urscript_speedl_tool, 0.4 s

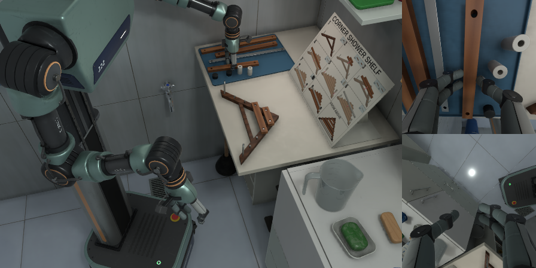R -67 933 522, 22 97 -12, -79 25 55, 36, tips 0 -27 145, 12 26 147, -12 26 147. L 79 1074 1323, -1 100 4, 16 4 -99, 22, tips 0 21 146, 12 -18 147, -12 -18 147. Base. Camera 1098, -4 75 66, 100 5 0

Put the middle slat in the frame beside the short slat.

speedl(in_tool([0.000, 0.000, 0.000, 0.00, 0.00, 0.00]), a=5) # right
rq_move(182) # right
set_thumb([0.000, 0.000, 0.000]) # right
set_index([0.000, 0.000, 0.000]) # right
set_middle([0.000, 0.000, 0.000]) # right
speedl(in_tool([0.000, -0.003, -0.108, 0.00, 0.01, 0.26]), a=5) # left
rq_move(245) # left
set_thumb([0.000, -0.024, -0.009]) # left
set_index([0.000, 0.006, -0.006]) # left
set_middle([0.000, 0.019, -0.006]) # left
set_base([0.000, 0.000, 0.000])
